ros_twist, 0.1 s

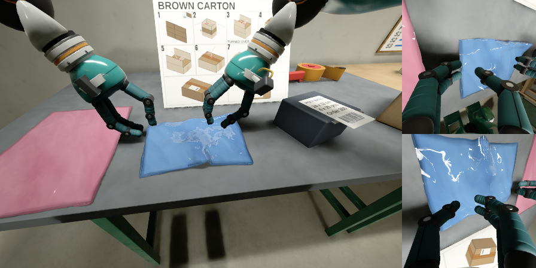R 468 -85 43, 0 47 -89, 0 89 47, 26, tips 0 -25 148, 12 18 146, -12 18 147. L 468 87 42, 0 -46 -89, 1 -89 46, 23, tips 0 19 145, 12 -21 148, -12 -21 148. Base. Head -7 40. Camera 192 -10 234, 76 -9 -65, -12 -99 0

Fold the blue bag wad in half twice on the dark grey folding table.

right_twist: {linear: {x: -0.105, y: 0.052, z: 0.055}, angular: {x: -0.35, y: -0.06, z: -0.01}}
right_gripper: {position: 0.023}
right_thumb: {thumb_x: 0.000, thumb_y: 0.044, thumb_z: -0.013}
right_index: {index_x: 0.000, index_y: 0.000, index_z: 0.000}
right_middle: {middle_x: 0.000, middle_y: 0.000, middle_z: 0.000}
left_twist: {linear: {x: 0.034, y: -0.047, z: 0.038}, angular: {x: 0.59, y: 0.12, z: -0.01}}
left_gripper: {position: 0.021}
left_thumb: {thumb_x: 0.000, thumb_y: 0.000, thumb_z: 0.000}
left_index: {index_x: 0.000, index_y: 0.017, index_z: 0.002}
left_middle: {middle_x: 0.000, middle_y: 0.012, middle_z: 0.002}
cmd_vel: {linear: {x: 0.000, y: 0.000}, angular: {z: 0.00}}
head: {pan: 0.00, tilt: 0.00}
